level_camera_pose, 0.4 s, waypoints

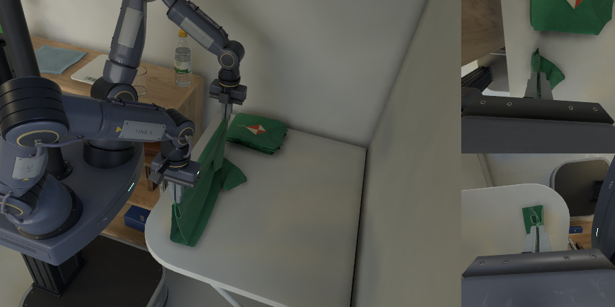R -82 741 686, 0 100 0, -95 0 32, 3. L 42 742 1061, 0 100 0, 94 0 -33, 4. Base. Camera 1684, 5 65 76, 100 -8 0
R479685421500600500405500532003 L510685515500600500594500467004 B500500500

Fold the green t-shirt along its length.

R479685421500600500405500532001 L510685515500600500594500467001
